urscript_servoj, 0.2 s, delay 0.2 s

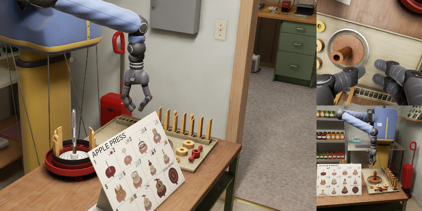R joints 99 32 -115 113 -68 -2 -36, 676 -119 192, 2 1 -100, -90 -44 -2, 14, tips 0 -19 177, 15 18 178, -15 17 178. Torso joints 846. Camera 1908 -1497 948, -58 72 -37, 77 64 5
servoj([1.7224, 0.5582, -2.0048, 1.9797, -1.1835, -0.0428, -0.6342])
rq_move(231)
set_thumb([0.000, -0.019, 0.177])
set_index([0.015, 0.018, 0.178])
set_middle([-0.015, 0.017, 0.178])
set_torso([0.846])

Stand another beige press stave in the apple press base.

servoj([1.6811, 0.3832, -1.9575, 1.9306, -1.1896, -0.0660, -0.3809])
set_thumb([0.000, -0.019, 0.176])
set_middle([-0.015, 0.018, 0.178])
